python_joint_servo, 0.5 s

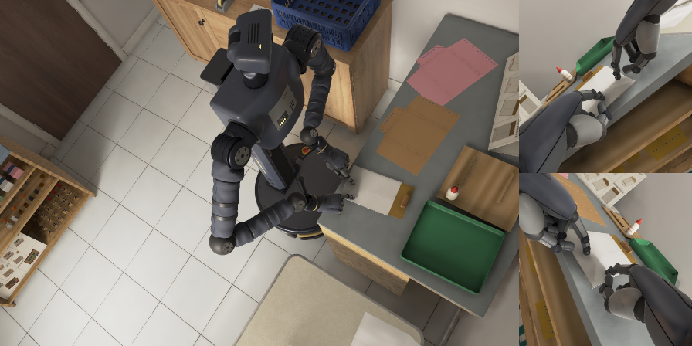R joints 15 54 -71 121 -6 -36 53, 352 -116 797, 15 12 -98, 77 61 19, 0, tips 33 78 95, 28 112 121, 6 40 64, -10 38 58, -22 37 54. L joints -5 23 -70 115 -47 -71 73, 300 10 791, 28 -4 -96, -95 11 -28, 0, tips 32 -78 95, 30 -116 119, 5 -40 64, -10 -38 58, -22 -38 54. Torso joints 769. Base. Camera 717 -478 2454, -40 18 -90, 81 53 -25
right.servo_j([0.260, 0.948, -1.232, 2.107, -0.113, -0.626, 0.923])
right.gripper.move(0.000)
right.move_thumb(0.033, 0.078, 0.095)
right.move_index(0.028, 0.112, 0.121)
right.move_middle(0.006, 0.040, 0.064)
right.move_ring(-0.010, 0.038, 0.058)
right.move_little(-0.022, 0.037, 0.054)
left.servo_j([-0.089, 0.409, -1.219, 2.014, -0.819, -1.237, 1.281])
left.gripper.move(0.000)
left.move_thumb(0.032, -0.078, 0.095)
left.move_index(0.030, -0.116, 0.119)
left.move_middle(0.005, -0.040, 0.064)
left.move_ring(-0.010, -0.038, 0.058)
left.move_little(-0.022, -0.038, 0.054)
torso.move(0.769)
base.move(0.000, 0.000, 0.000)

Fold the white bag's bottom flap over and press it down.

right.servo_j([0.209, 0.958, -1.232, 2.138, -0.159, -0.653, 0.934])
right.move_index(0.029, 0.102, 0.124)
right.move_middle(0.006, 0.041, 0.064)
right.move_little(-0.022, 0.038, 0.054)
left.servo_j([-0.114, 0.416, -1.248, 2.025, -0.841, -1.268, 1.295])
left.move_thumb(0.032, -0.078, 0.094)
left.move_index(0.027, -0.104, 0.124)
